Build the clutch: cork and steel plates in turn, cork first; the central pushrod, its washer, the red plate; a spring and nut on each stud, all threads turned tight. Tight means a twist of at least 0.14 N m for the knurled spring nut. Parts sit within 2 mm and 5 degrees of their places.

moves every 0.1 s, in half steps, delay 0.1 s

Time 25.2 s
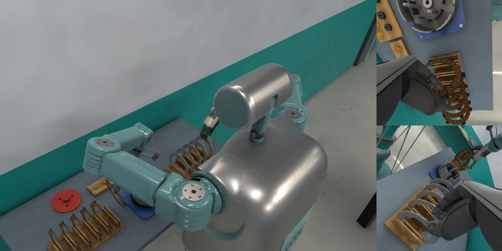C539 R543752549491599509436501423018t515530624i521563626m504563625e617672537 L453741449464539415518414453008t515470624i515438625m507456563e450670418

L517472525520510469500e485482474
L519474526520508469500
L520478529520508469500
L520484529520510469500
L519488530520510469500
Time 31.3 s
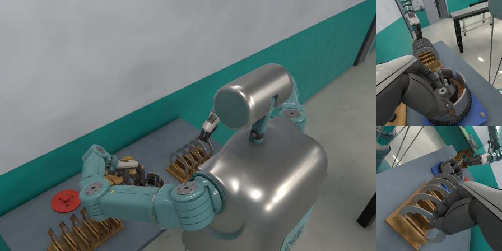C539 R541759550490599509436500423000t516540624i521551626m504551625e613675538 L469757472536590476434506425019t515477625i515429625m506457574e451698403

R500444500501498498500 L492476483482492525500
R500434500508492501500 L488488482481492529500
R501440498514482502500 L486492481480490531500
R502454496520476504500 L487494479480490531500e487462499
R499462493524472504500 L487498479481492529500e491464500
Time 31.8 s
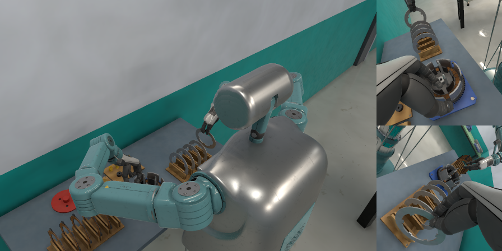C539 R541745550487598515443506418000t515540624i521551626m504551626e617670537 L465752467515591462442477422019t515477625i515429625m506457574e445689399

R496466489524472504500 L488500482483494523500
R495468487524470504500 L491500485487494520500
R494468484524470506500 L492500488488494519500
R491468481525470507500e512482497 L492500488488494519500
R489470475526470505500e505482498 L492502488488496517500
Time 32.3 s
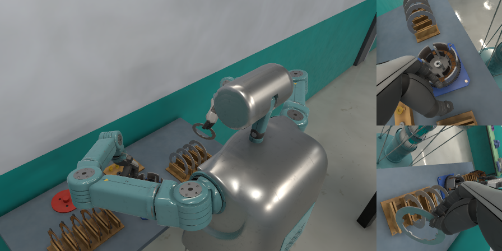C539 R540736547476592532466523409000t515540624i521551626m504551626e621666536 L462752462499587450454455423019t515477625i515429625m506457574e444682400

R485472474526472505500e503484499 L492502488488496517500
R482476470524472506500 L492502488488496519500
R480482465524470506500 L493502486488494519500
R477486462524470504500 L492502488488494519500
R476486461526470505500 L490504487488494517500
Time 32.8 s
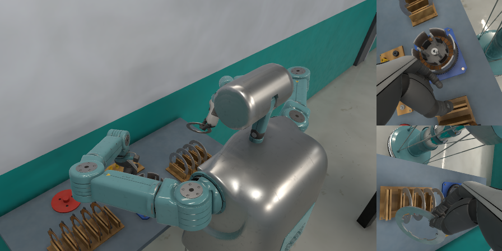C539 R535730539461581544490544411000t515540624i521551626m504551626e621662536 L459752458487579440467440427019t515477625i515429625m506457574e444679403

R475490458525470507500 L490504487488496517500
R474494456524472506500 L492504488488496519500
R473500453524472504500 L494504489488496519500
R471502452526470505500 L493506486488494517500
R470504450525470507500 L491506485490494518500e505488518
